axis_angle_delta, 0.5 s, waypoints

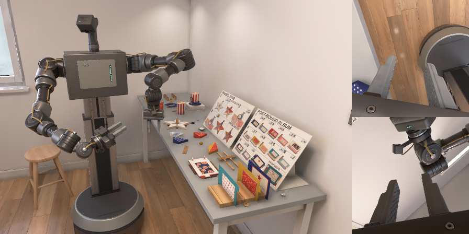R 539 47 249, -25 90 34, -91 -35 24, 32. L 437 248 156, 0 0 -100, -49 -87 0, 40. Base. Camera 1731 -170 731, -86 37 -34, 39 92 1

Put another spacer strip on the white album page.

right position: 0.2 0.1 0.0; rotation: 0.03 0.96 0.28 0.1
left position: 0.1 0.1 -0.1; rotation: -0.52 0.85 -0.01 0.1
base: -7.5 0.3 -5.2
